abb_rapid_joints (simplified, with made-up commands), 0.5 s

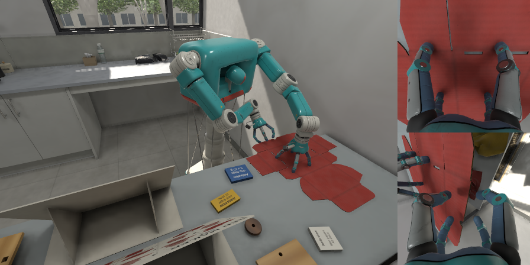R joints 45 -6 -88 87 -1 -104 -29, 336 67 11, 70 -10 -71, -39 77 -50, 63, tips 0 -38 123, 38 0 123, 0 38 123, -38 0 123. L joints 69 -2 -62 34 -118 78 -107, 522 1 12, 0 0 -100, -90 -44 0, 126, tips 0 74 122, 73 0 123, 0 -73 123, -74 0 122. Torso joints 497. Base. Camera 687 -786 630, -61 56 -57, 68 74 0
T_ROB_R: MoveAbsJ [45.3,-5.6,-87.9,87.2,-0.8,-103.5,-29.0], v10, fine, tool0;
T_ROB_R: g_MoveTo 62.8;
T_ROB_R: Set_thumb [0.0,-38.2,123.2];
T_ROB_R: Set_index [38.0,0.0,123.1];
T_ROB_R: Set_middle [0.0,37.9,123.1];
T_ROB_R: Set_ring [-37.9,0.0,123.1];
T_ROB_L: MoveAbsJ [68.7,-1.9,-62.3,33.7,-118.5,77.6,-107.3], v10, fine, tool0;
T_ROB_L: g_MoveTo 126.1;
T_ROB_L: Set_thumb [0.0,74.1,122.5];
T_ROB_L: Set_index [72.8,0.0,122.9];
T_ROB_L: Set_middle [0.0,-73.2,123.0];
T_ROB_L: Set_ring [-74.1,0.0,122.2];
Set_torso [497.1];
Set_base [0.0,0.0,0.0];

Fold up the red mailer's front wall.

T_ROB_R: MoveAbsJ [46.6,-3.2,-85.9,87.5,0.3,-101.4,-30.5], v50, fine, tool0;
T_ROB_R: g_MoveTo 53.0;
T_ROB_R: Set_thumb [0.0,-34.2,122.7];
T_ROB_R: Set_index [32.9,0.0,122.6];
T_ROB_R: Set_middle [0.0,32.9,122.6];
T_ROB_R: Set_ring [-32.9,0.0,122.6];
T_ROB_L: MoveAbsJ [68.5,-3.7,-63.1,30.3,-119.1,76.2,-107.7], v30, fine, tool0;
T_ROB_L: g_MoveTo 118.9;
T_ROB_L: Set_thumb [0.0,70.6,124.0];
T_ROB_L: Set_index [72.4,0.0,123.2];
T_ROB_L: Set_middle [0.0,-72.5,123.2];
T_ROB_L: Set_ring [-70.1,0.0,124.2];
Set_base [-0.2,0.0,0.0];
